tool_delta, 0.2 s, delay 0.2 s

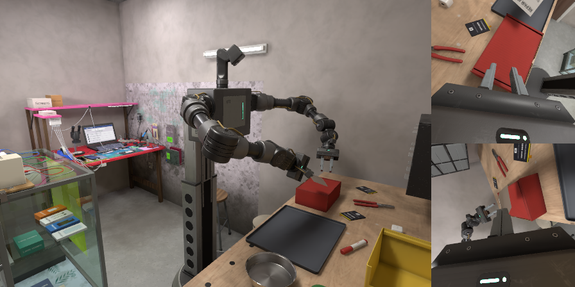R 418 373 1024, 75 47 47, -40 88 -25, 0. L 592 431 1245, -29 71 -64, -91 -1 41, 31. Base. Camera 571, 0 23 97, 100 0 0

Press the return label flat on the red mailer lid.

R464471596500479489500 L500500500 B500500500
